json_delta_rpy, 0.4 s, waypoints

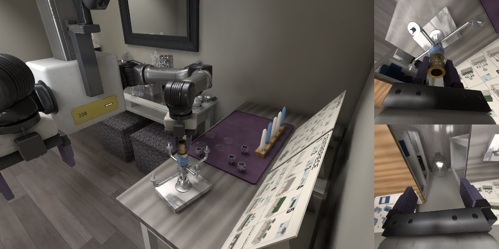R 500 -340 332, 0 0 -100, 0 100 0, 94. L 539 26 210, 0 -1 -100, 87 50 0, 33. Base. Camera 905 -400 593, -55 68 -48, 79 62 -2

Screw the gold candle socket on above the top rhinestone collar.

{"right": {"position": {"x": 0.2, "y": 0.1, "z": 0.1}}, "left": {"position": {"x": 1.0, "y": 0.2, "z": -0.7}, "rotation": {"roll": 0.0, "pitch": 0.0, "yaw": -0.9}, "grip": 0.51}}
